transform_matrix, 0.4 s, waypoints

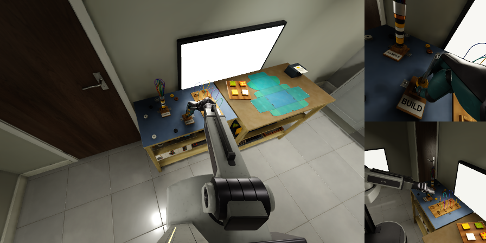R 641 75 65, -9 33 -94, 97 26 0, 8, tips 16 26 122, 15 65 123, 7 32 71, -8 29 64, -17 31 57. Base. Camera 24 166 892, 55 -4 -84, -8 -100 0
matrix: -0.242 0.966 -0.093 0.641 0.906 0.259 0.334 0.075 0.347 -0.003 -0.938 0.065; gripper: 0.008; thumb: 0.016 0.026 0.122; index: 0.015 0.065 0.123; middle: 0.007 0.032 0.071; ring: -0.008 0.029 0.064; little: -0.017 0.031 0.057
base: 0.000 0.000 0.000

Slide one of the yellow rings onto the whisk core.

matrix: -0.242 0.966 -0.092 0.641 0.906 0.259 0.334 0.074 0.346 -0.003 -0.938 0.066; thumb: 0.016 0.025 0.122; index: 0.015 0.066 0.123; ring: -0.009 0.029 0.065; little: -0.017 0.031 0.058
